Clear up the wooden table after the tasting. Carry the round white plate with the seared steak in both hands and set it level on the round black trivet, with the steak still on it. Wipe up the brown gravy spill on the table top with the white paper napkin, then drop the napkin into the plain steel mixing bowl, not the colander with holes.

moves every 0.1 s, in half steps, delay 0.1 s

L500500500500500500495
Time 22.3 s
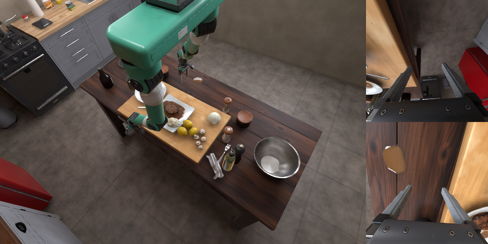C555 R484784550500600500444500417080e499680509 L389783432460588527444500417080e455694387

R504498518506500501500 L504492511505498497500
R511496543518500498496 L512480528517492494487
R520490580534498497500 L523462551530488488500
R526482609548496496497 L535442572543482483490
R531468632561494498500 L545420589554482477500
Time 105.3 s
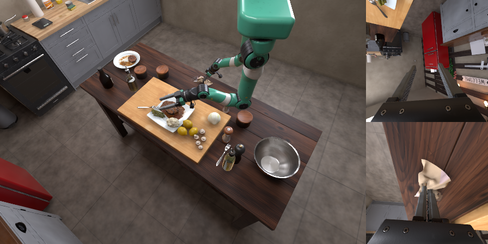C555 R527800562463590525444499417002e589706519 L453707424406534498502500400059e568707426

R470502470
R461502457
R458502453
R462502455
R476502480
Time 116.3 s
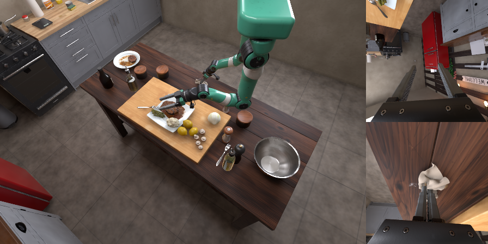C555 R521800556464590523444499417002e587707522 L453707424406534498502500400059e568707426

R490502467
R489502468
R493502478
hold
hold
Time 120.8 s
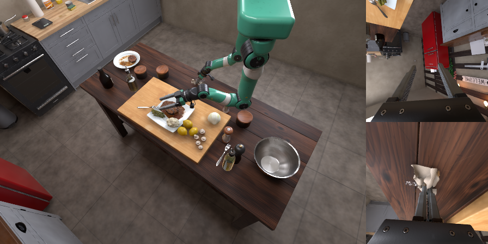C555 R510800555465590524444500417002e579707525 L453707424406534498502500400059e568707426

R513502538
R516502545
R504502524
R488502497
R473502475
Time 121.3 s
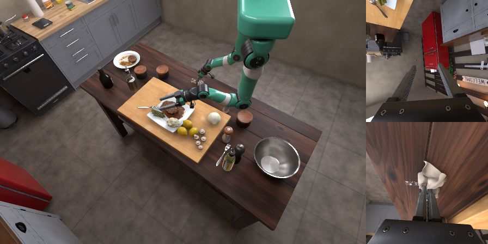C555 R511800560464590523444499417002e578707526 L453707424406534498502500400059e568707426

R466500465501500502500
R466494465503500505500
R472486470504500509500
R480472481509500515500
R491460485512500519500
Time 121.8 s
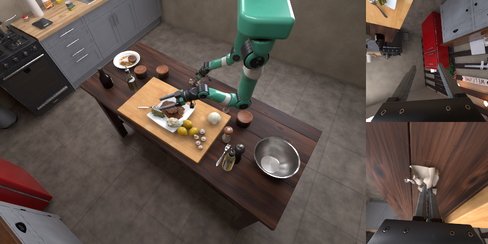C555 R505798554462589526444500417002e576707526 L453707424406534498502500400059e568707426

R501454478515500522500
R509452465514500520500
R516456444509500515500
R519460431
R519470431
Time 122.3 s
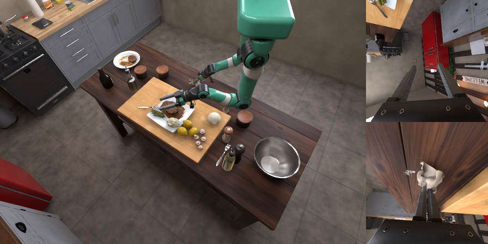C555 R506789547451581533444500417002e587707524 L453707424406534498502500400059e568707426

R516478442
R509488463
R505496481500500500500
hold
hold
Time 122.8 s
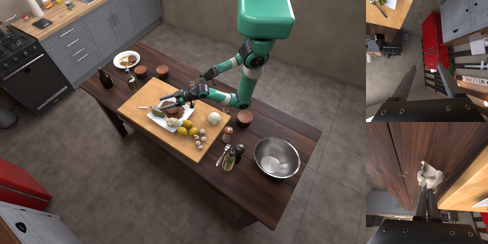C555 R509786538450580533444499417002e592706526 L453707424406534498502500400059e568707426

R500500500
hold
hold
hold
R507504522
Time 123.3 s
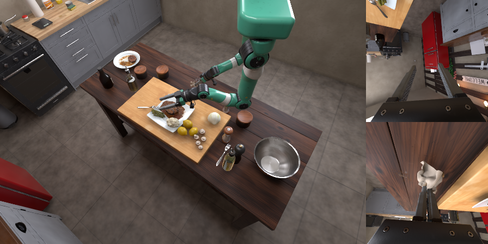C555 R509786538450580533444500417002e592706527 L453707424406534498502500400059e568707426

R515510549
R525516580502500500500
R532520596
R532526596
R528534585
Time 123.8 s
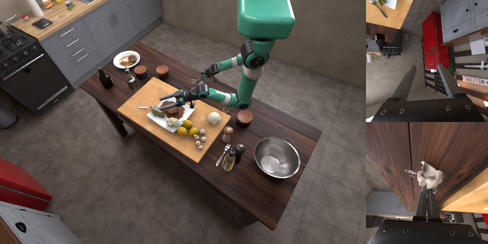C555 R512789550450580533444499417002e594706524 L453707424406534498502500400059e568707426

R518544560
R510550535
R502544515499500496500
R498530501494500490500
R496518493491500487500
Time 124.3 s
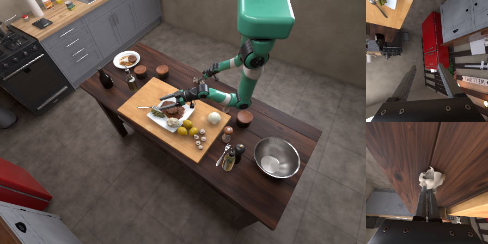C555 R515797559451580533444500417002e589707522 L453707424406534498502500400059e568707426

R492510490491500485500
R493506488491500485500
R493504488491500485500
R494504490489500485500
R496504491489500487500
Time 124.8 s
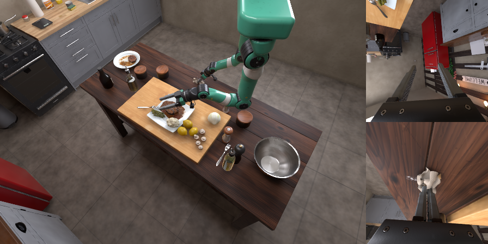C555 R514799558459587528444501417002e584707523 L453707424406534498502500400059e568707426

R504502501492500490500
R514502512494500492500
R525502523
R530502528
R521502515
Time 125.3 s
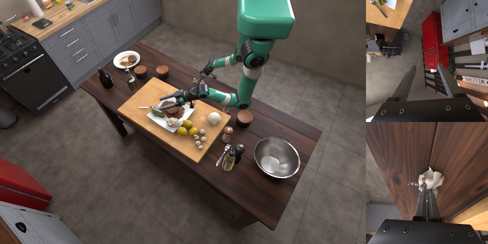C555 R516800559464590524444500417002e582707524 L453707424406534498502500400059e568707426

R509502496
R496502476
R492502467
R499502479
R513502499
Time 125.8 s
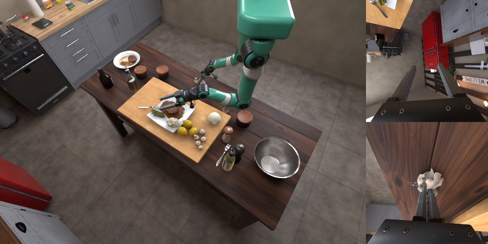C555 R517800558465590524444500417002e584707523 L453707424406534498502500400059e568707426

R525502516
R528502521
R517502504
R502502484
R495502472500500498500
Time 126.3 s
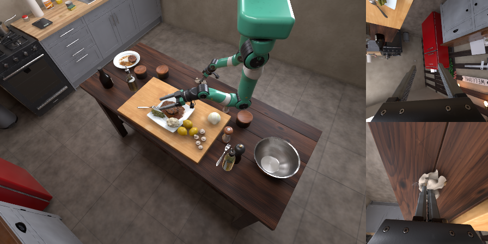C555 R520800559464590524444500417002e586707522 L453707424406534498502500400059e568707426

R495502472
R506502491
R517502508
R521502515
R516502510
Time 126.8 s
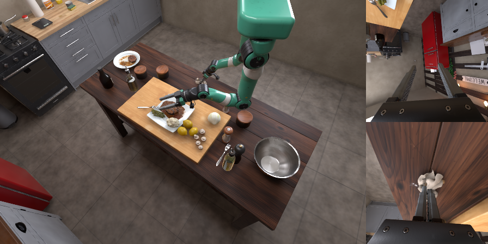C555 R521800557464590524444500417002e587707522 L453707424406534498502500400059e568707426

R501502494
R490502481
R488502483
R491502494
R501502513
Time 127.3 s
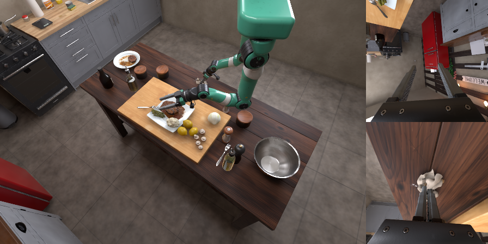C555 R521800556465590524444500417002e588707522 L453707424406534498502500400059e568707426

R506502524
R501502521
R492502506
R481502487
R472502479
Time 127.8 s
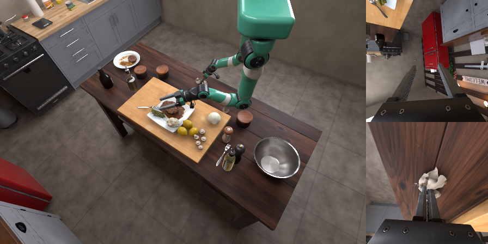C555 R521800558465591524444500417002e586707522 L453707424406534498502500400059e568707426

R480502491
R494502509
R505500528500500502500
R513498538501500502500
R514488534506500508500
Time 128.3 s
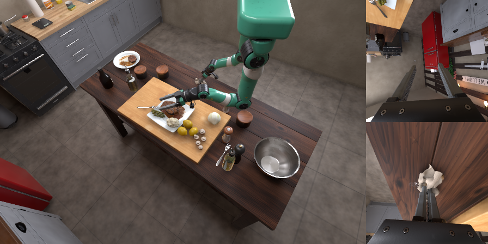C555 R519800559464590523444500417002e585707523 L453707423406534498502500400059e568707426

R511476523511502513500
R505464512514502520500
R503460505515500522500
R500462502515500522500
R500468500512500517500
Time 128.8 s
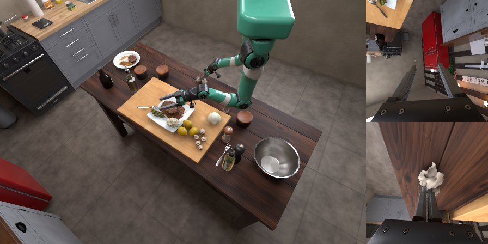C555 R521794562455584530444500417002e590706519 L453707424406534498502500400059e568707426

R498478500507500512500
hold
R500496500501500502500
R500500500
hold
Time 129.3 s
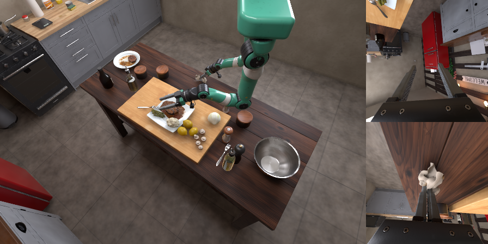C555 R520791562450580534444500417002e594705517 L453707424406534498502500400059e568707426

hold
hold
R486484480502488500500
R472464456504476501500
R458436421505460503500
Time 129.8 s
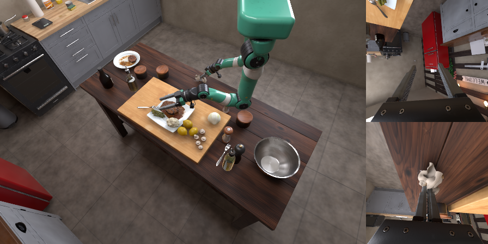C555 R519790561449580533446500416002e595705517 L453707424406534498502500400059e568707426

R452416395507448506500
R455402373507438506500
R462394361506434508500
R478388356506432508500
R492388358504434509500
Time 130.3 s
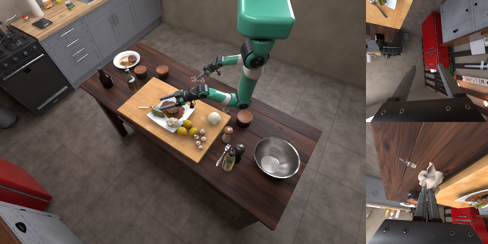C555 R511772539438577516480504402002e605703520 L453707424406534498502500400059e568707426

R506396370504438509500
R514408386502446507500
R516428409500456506500
R516446434501468504500
R512468460500480502500
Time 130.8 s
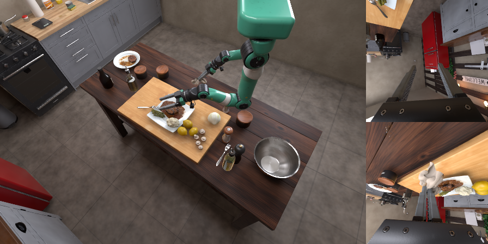C555 R512753517432573494517507402002e614700529 L453707424406534498502500400059e568707426

R505484479
R502494490
hold
hold
hold
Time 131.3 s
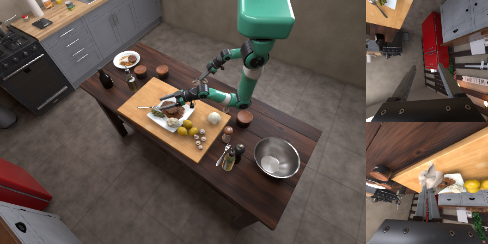C555 R514750513433573489523507403002e615699531 L453707424406534498502500400059e568707426

hold
hold
hold
hold
hold
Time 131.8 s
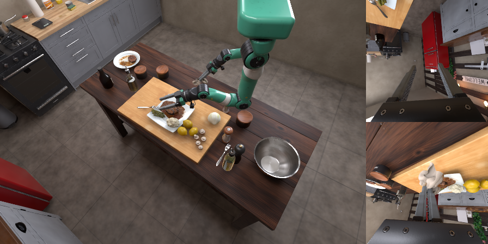C555 R514750513432573489523507403002e615699531 L453707424406534498502500400059e568707426

B498503503
B493507508
B486513515
B480519522
B475524528
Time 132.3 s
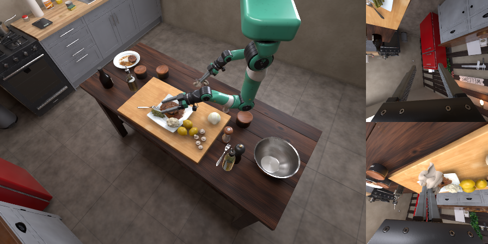C555 R516750507433573487526507404002e616699529 L458707416406534495505500400059e572707423

B470528533
B465533538
B460537543
B456540548
B452542551
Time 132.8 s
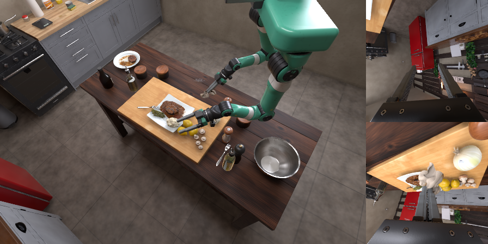C555 R528750479435573478539507408002e623699516 L484707381408534482519500402059e593707405

B450545554
B448547556
R500500500 B447548557
B446548558
B446547558
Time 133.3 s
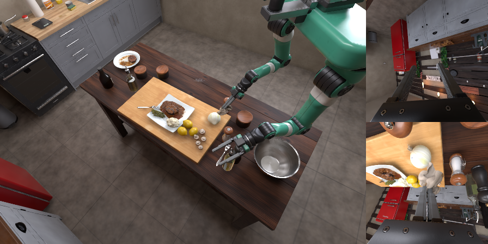C555 R553750442441573465557507418002e638699499 L530707337413534464538500408059e631707384

B447547557
B448546555
B451544553
B454542550
B457539547
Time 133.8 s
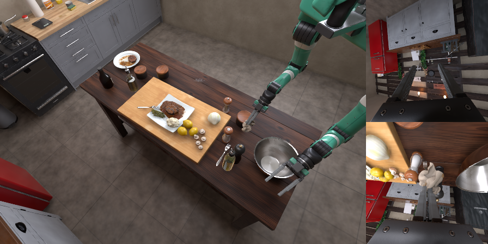C555 R585750412450573454573507432002e657699484 L584707304422534447557500417059e675707370

B461535542
B466531537
R498500501498498501500 B472527532
B477522526
B482517520
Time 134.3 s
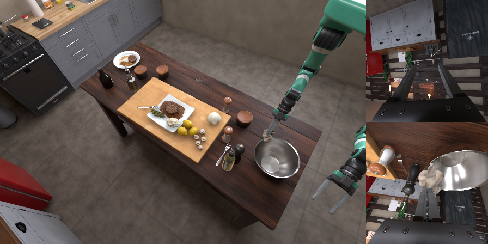C555 R611750395457573447582507443002e673699476 L625707288431534436568500426059e707707366

B488512513
B494506507
hold
hold
hold
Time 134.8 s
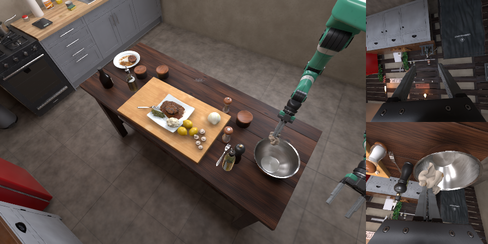C555 R617750392459573445584507446002e678699474 L635707285433534434570500429059e716707366

hold
hold
hold
hold
hold
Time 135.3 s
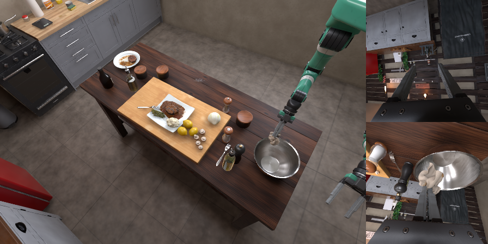C555 R617750391459572445584507446002e678699474 L635707285433534434570500429059e716707366

R519490481498490504500
R539486461497482507500
R557504437495474503500
R560532424495474496500
R545562429499482487500
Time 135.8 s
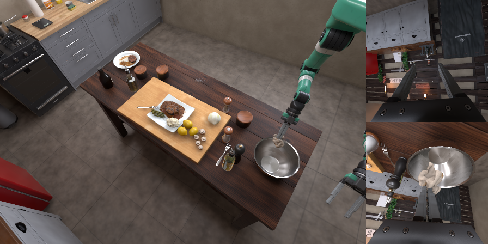C555 R622750385462571440588509454002e673699477 L635707285433534434570500429059e716707366

R526582443504490481500
R509592461510496482500
R497594473512500485500
R494592480514500489500
R492588484513500491500
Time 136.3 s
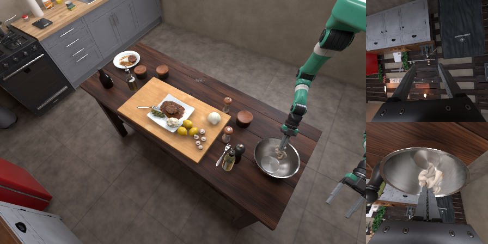C555 R626766375473576441591501459002e666704467 L635707285433534434570500429059e716707366

R494578487513500491500
R496564490510500494500
R497540495
R498520497503500498500
hold
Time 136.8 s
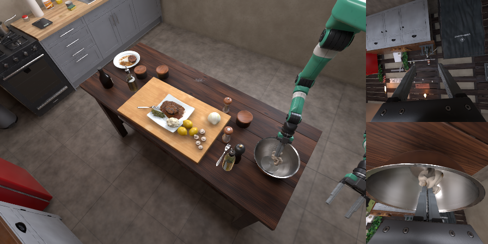C555 R625780373477581447591500459002e663706458 L635707285433534434570500429059e716707366

R500502500
hold
hold
hold
hold
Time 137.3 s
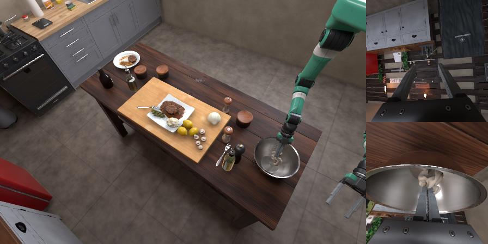C555 R625780373477582447591500459002e662706457 L635707285433534434570500429059e716707366

R500500500500500500540
R500500500500500500540
R500500500500500500540
R500500500500500500540
R500500500500500500530
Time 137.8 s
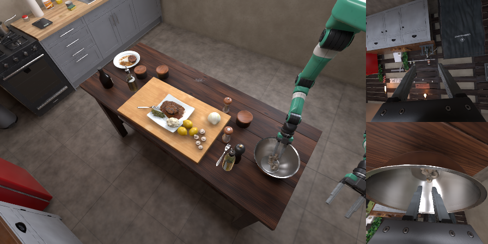C555 R625780373477582447591500459032e662706457 L635707285433534434570500429059e716707366

hold
hold
hold
hold
hold
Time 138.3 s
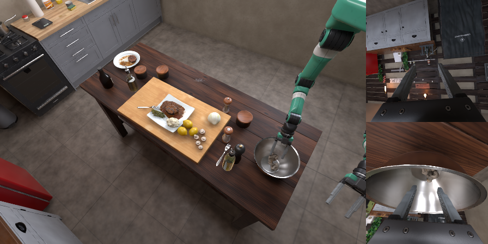C555 R625780373477582447591500459055e662706457 L635707285433534434570500429059e716707366

R502492503
R505472511497500502500
R510446520493500504500
R514420529490500506500
R516404537487500506500
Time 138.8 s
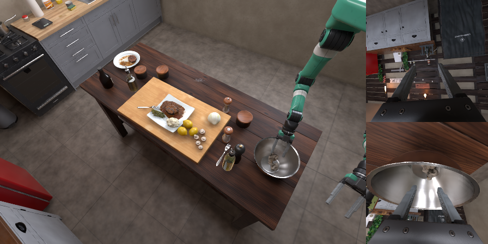C555 R626775375476580446591500459055e664706460 L635707285433534434570500429059e716707366

R516400537485500507500
R514410534487500506500
R512428526489502505500
R507448519
R505468511495500503500
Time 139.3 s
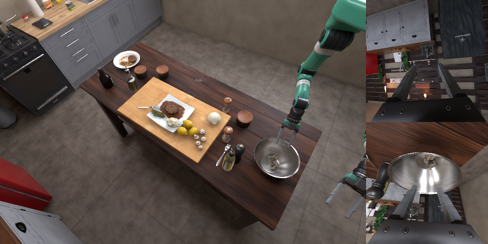C555 R629757381472575439591500459055e669701473 L635707285433534434570500429059e716707366

hold
hold
hold
hold
hold
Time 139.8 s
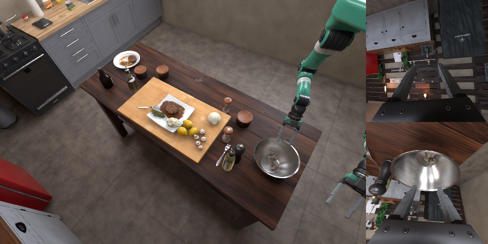C555 R629755382472573438591501459055e670700476 L635707285433534434570500429059e716707366

hold
hold
hold
hold
hold
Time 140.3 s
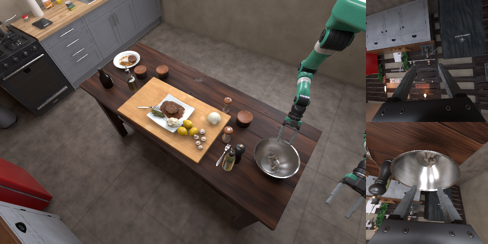C555 R629755382472573438591501459055e670700476 L635707285433534434570500429059e716707366

hold
hold
hold
hold
hold
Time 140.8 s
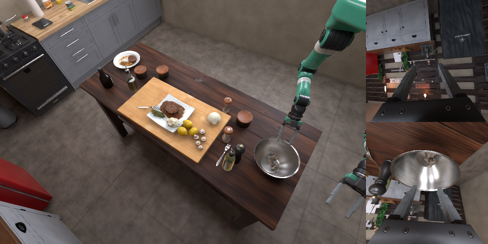C555 R629755382472573438591501459055e670700476 L635707285433534434570500429059e716707366

hold
hold
hold
hold
hold
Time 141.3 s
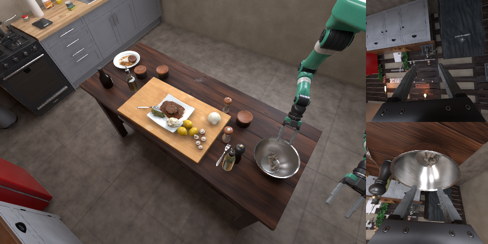C555 R629755382472573438591501459055e670700476 L635707285433534434570500429059e716707366

done
